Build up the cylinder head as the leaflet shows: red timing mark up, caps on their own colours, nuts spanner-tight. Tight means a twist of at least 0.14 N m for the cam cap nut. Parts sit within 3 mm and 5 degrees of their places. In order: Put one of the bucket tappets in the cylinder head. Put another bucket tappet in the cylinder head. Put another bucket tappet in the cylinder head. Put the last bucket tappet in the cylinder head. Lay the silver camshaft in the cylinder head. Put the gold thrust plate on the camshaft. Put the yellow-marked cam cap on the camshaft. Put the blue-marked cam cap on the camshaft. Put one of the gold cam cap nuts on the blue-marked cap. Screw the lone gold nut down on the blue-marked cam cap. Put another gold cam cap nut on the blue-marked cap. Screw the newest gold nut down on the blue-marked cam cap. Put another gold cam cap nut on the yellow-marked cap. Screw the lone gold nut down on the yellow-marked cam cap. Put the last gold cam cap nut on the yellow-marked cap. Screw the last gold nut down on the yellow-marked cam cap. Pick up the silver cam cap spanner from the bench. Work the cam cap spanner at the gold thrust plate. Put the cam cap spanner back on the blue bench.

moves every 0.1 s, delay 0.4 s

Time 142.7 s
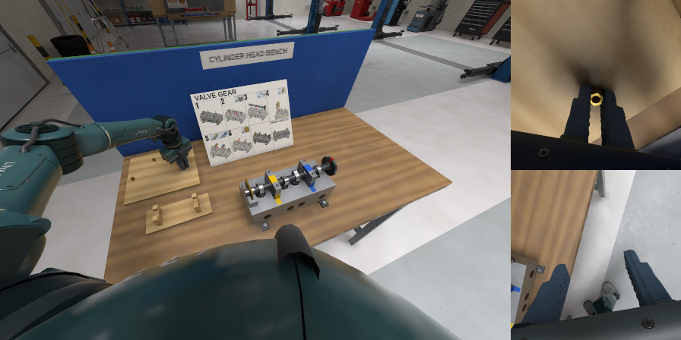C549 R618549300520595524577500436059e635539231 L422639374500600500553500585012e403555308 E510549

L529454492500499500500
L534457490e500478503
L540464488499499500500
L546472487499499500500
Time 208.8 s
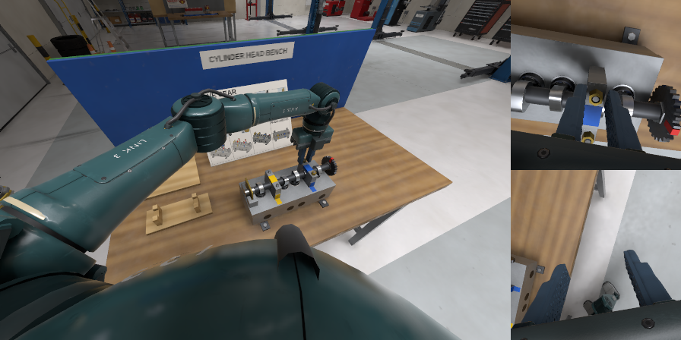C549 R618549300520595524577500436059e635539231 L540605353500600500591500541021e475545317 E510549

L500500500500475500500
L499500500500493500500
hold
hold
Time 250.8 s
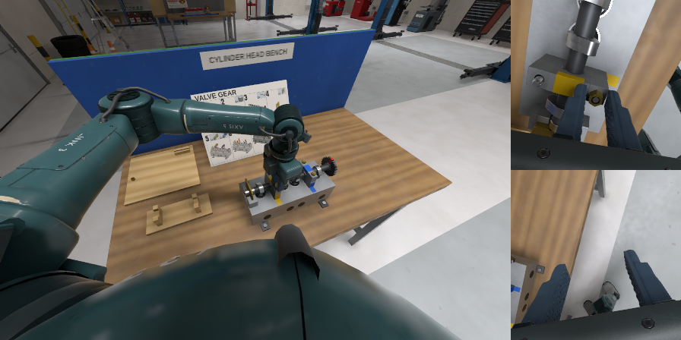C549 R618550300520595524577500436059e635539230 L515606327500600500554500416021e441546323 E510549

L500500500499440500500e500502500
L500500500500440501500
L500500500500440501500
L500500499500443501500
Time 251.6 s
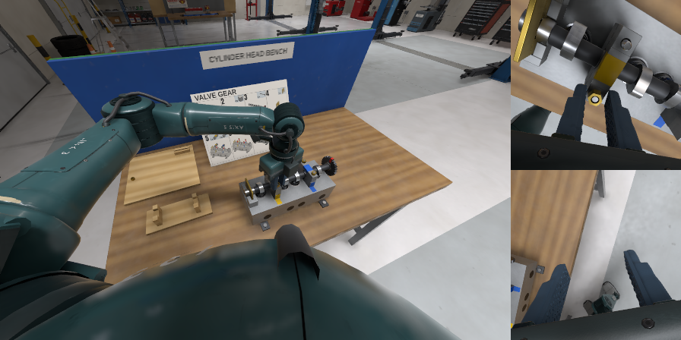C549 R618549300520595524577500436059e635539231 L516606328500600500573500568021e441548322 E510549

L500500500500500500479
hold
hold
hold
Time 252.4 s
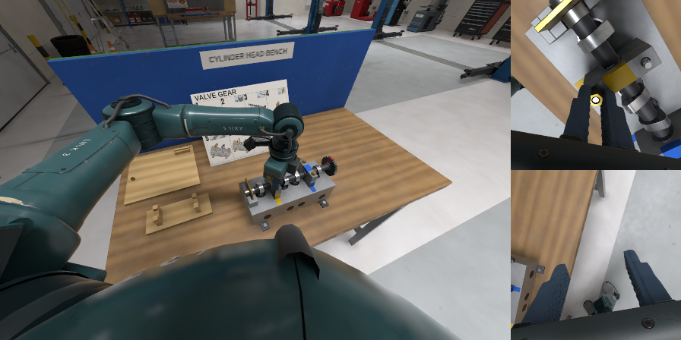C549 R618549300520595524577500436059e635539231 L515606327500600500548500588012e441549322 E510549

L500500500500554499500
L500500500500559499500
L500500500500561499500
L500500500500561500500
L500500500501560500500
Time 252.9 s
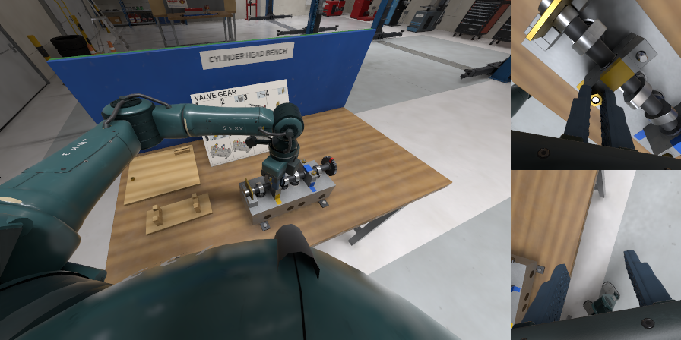C549 R618549300520595524577500436059e635539231 L515606328500600500567500575012e441549322 E510549

L500500500501560499500
L500500500500560499500
L500500500500560499500
L500500500500561499500
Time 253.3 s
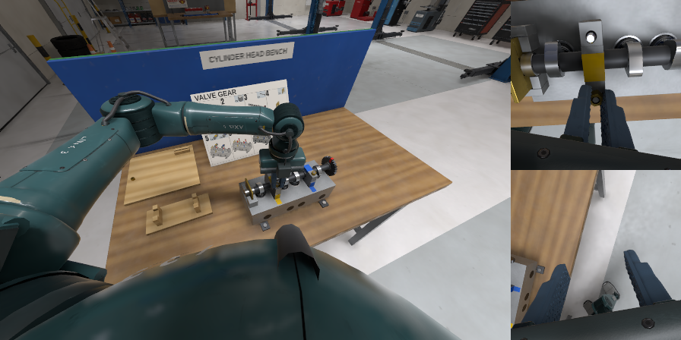C549 R618549300520595524577500436059e635539231 L515606328499600499600501498012e441547322 E510549

L500500500500561499500
L500500500501560499500e501492501
Re500500500 L500500500501560499500
L500500500500560499500
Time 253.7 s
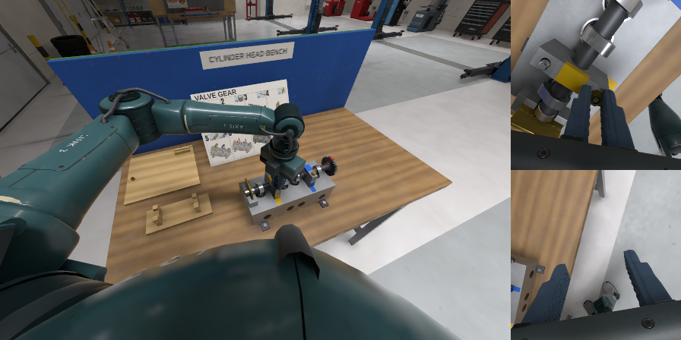C549 R618549300520595524577500436059e635539231 L515606328499600500563500422012e441546323 E510549

L500500500500560499500
L500500500500560499500
L500500501500561499500
L500500501501561499500
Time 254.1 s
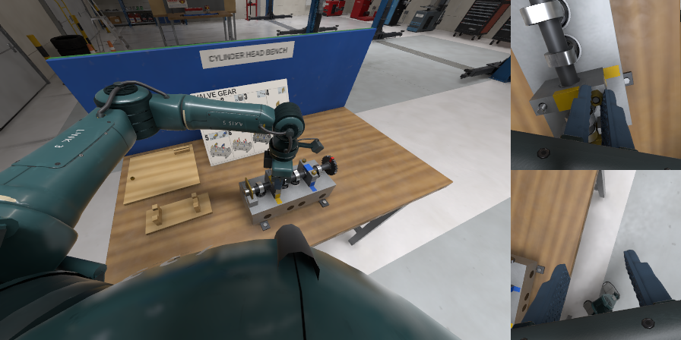C549 R618549300520595524577500436059e635539231 L515605327500600500481500402012e442543323 E510549

L500500501501560499500
L500500501501560499500
L500500501500561499500
L500500501500561499500
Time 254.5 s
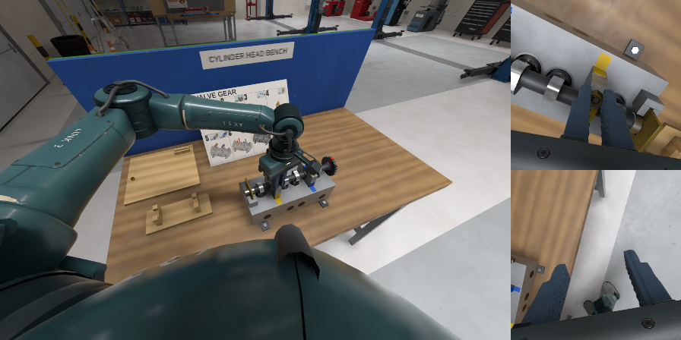C549 R618549300520595524577500436059e635539231 L515606327500600500412500452012e441543323 E510549

L501500500501561499500
L501500500501547499500
L501500500500524499500
hold
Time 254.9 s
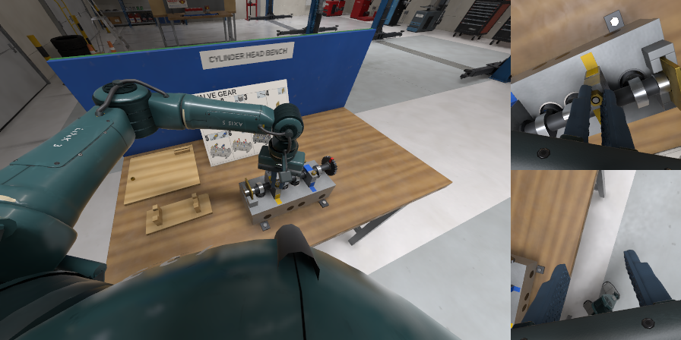C549 R618549300520595524577500436059e635539231 L515606327500600500407500536012e441542323 E510549

hold
hold
L501500500500500499510
L501500500500500499509
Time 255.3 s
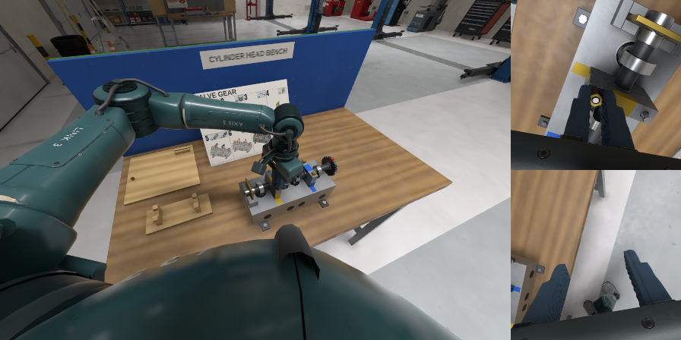C549 R618549300520595524577500436059e636539231 L515606327500600500447500585012e442542323 E510549

hold
hold
L499500500500487500500
L500500500499464501500
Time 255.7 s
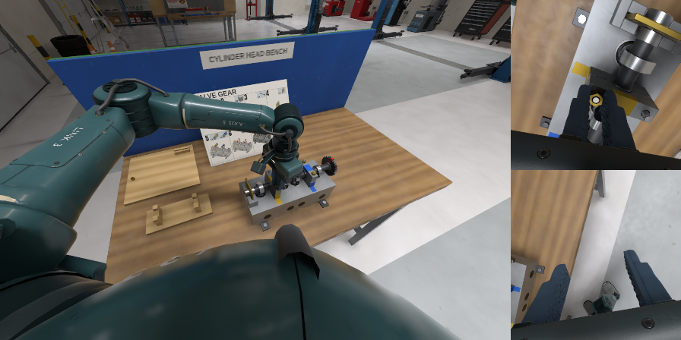C549 R618549300520595524577500436059e635539231 L516606327500600500448500585018e442542323 E510549

L500500500499447501500
L500500500500440500500
L500500500500439500500
L500500500499439500500
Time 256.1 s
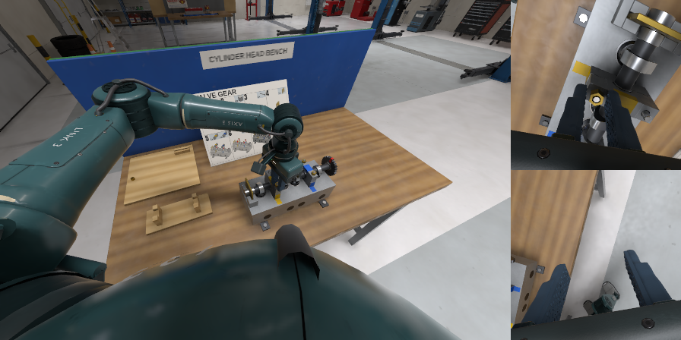C549 R618549300520595524577500436059e635539231 L515606327501600500442500582021e441542323 E510549

L500500500499440501500
L500500500500440501500
L500500500500439501500e500499500
L500500500500439500500
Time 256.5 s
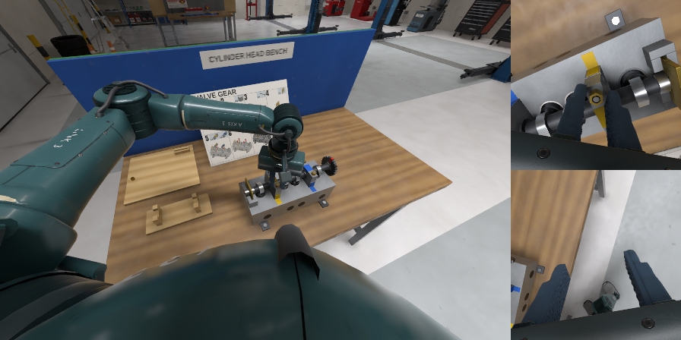C549 R618549300520595524577500436059e635539231 L515606328501600500401501514021e441543323 E510549

L500500500500439500500
L500500500500440500500
L500499500500440501500
L500500500500440501500
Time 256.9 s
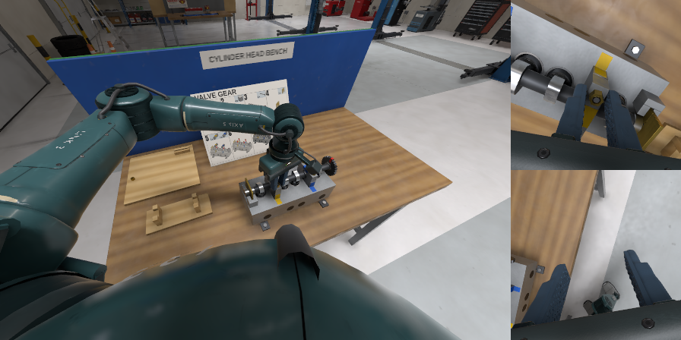C549 R618549300520595524577500436059e635539231 L515606327500600500425500434021e441544323 E510549

L500500500500439500500
L499500500500439500500
L499500500499439500500
L500500500499440500500
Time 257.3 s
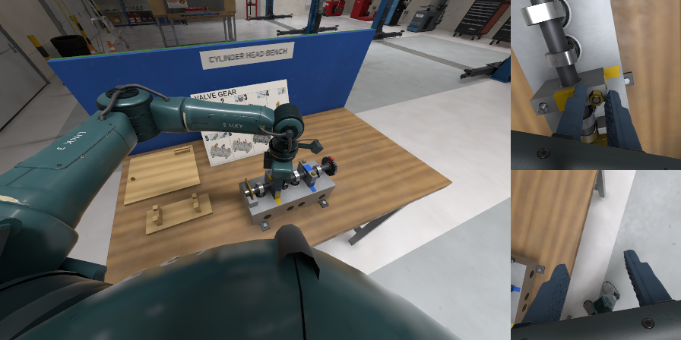C549 R618549300520595524577500436059e635539231 L515606328500600501503501400021e442545323 E510549

L500500500500440501500e500500500
L500500500500439501500
L501500500500440501500
L500500500500440500500
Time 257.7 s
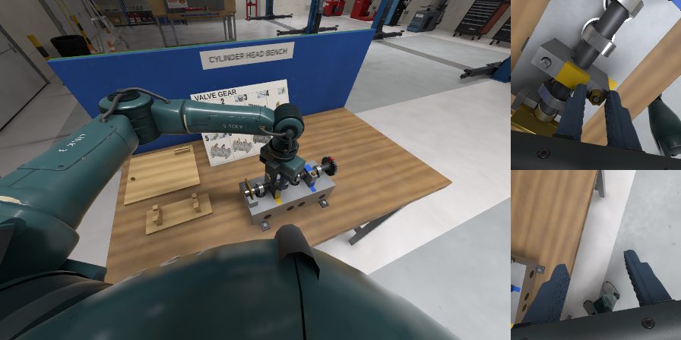C549 R618549300520595524577500436059e635539231 L515606327500600500579500438021e441546322 E510549

L500500500500440500500
L500500500499439500500
L500500500499452501500
L500500500500475501500
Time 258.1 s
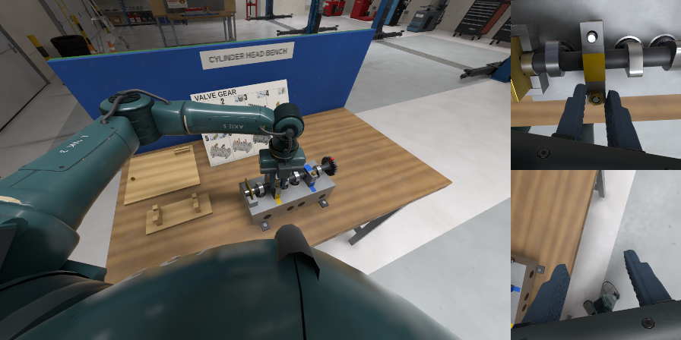C549 R618549300520595524577500436059e635539231 L515606328499600500598501520021e441547322 E510549

hold
hold
hold
L500500500500501500479
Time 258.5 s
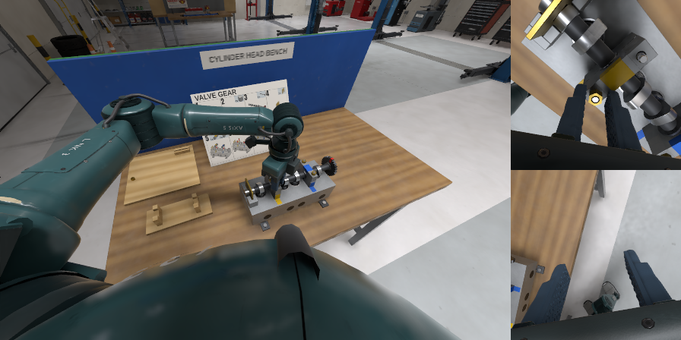C549 R618549300520595524577500436059e635539231 L515606328500600499553501585021e441549322 E510549

hold
hold
hold
L500500500500512499500
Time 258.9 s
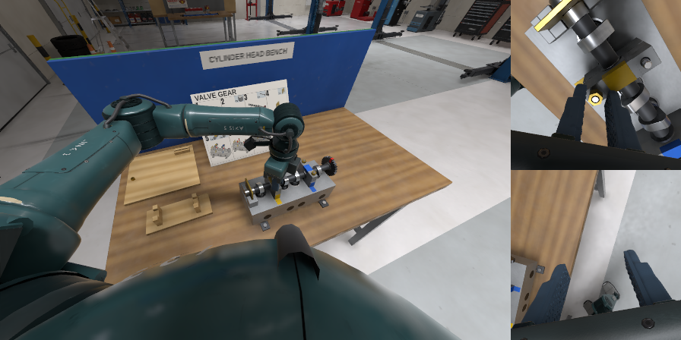C549 R618549300520595524577500436059e635539231 L515606328500600500547500588020e441549322 E510549

L500500500500534499500
L500500500500550500500
L500500500500556500500
L500500500500557500500
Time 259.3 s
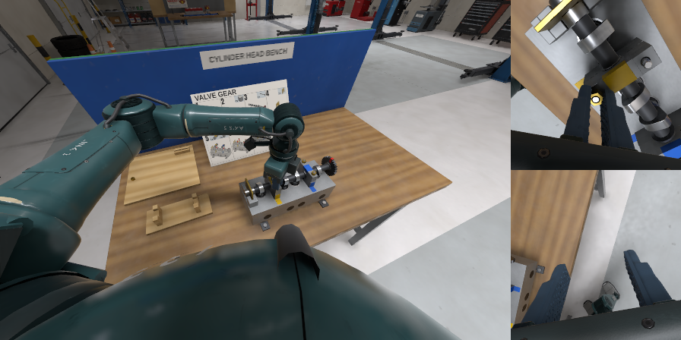C549 R618549300520595524577500436059e635539231 L515606327500600500553500585012e441549322 E510549

L500500500500557499500
L500500500500557499500
L500500500500557499500
L500500500501556499500
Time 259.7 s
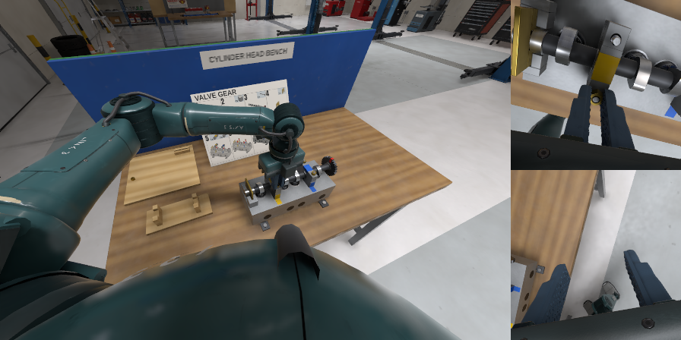C549 R618549300520595524577500436059e635539231 L515606327499600500594501534012e441548322 E510549

L500500500501556499500
L500500500500557499500
L500500500500557499500
L500500500500557499500
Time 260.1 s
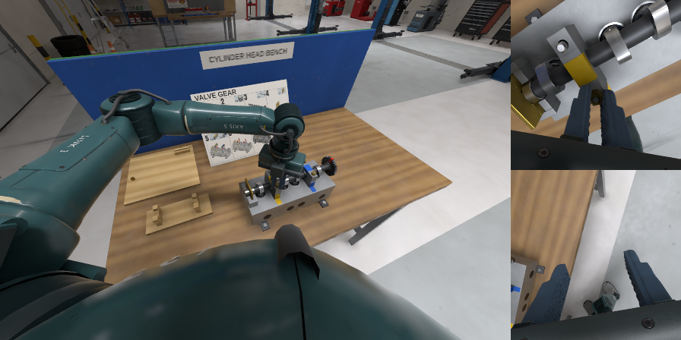C549 R618549300520595524577500436059e635539231 L515606327499600500589501455012e442547322 E510549

L500500500500556499500e501493501
Re500500500 L500500500500557499500
L500500500500557499500
L500500500500556499500
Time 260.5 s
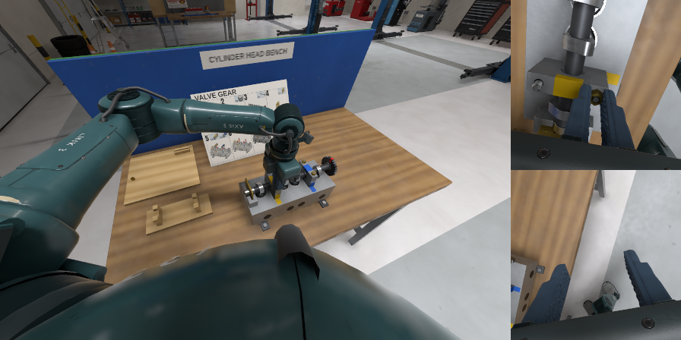C549 R618549300520595524577500436059e635539231 L515606327500600500528500404012e441546323 E510549

L500500500501556499500
L500500500501557499500
L500500500500557499500
L500500500500544500500
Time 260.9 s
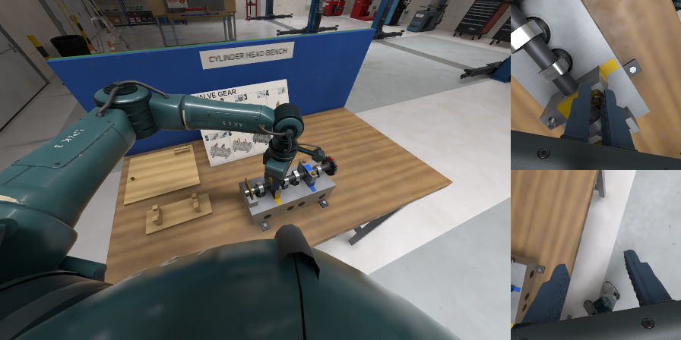C549 R618549300520595524577500437059e635539231 L515606327500600500449500414012e441543323 E510549

L500500500500523500500
hold
hold
hold
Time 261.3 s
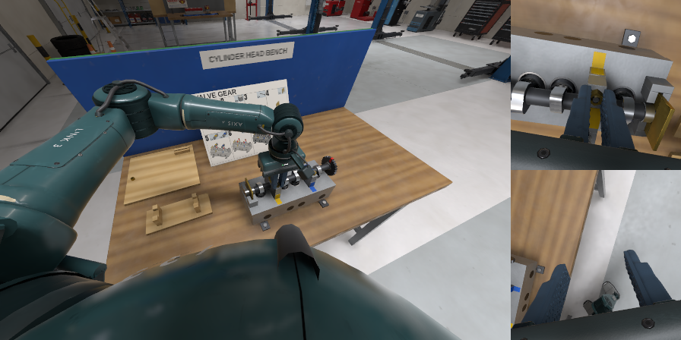C549 R618549300520595524577500436059e635539231 L515606327500600500403500477012e441543323 E510549

L500500500500500500510
L500500500500500500509
hold
hold
L499493501500499500500
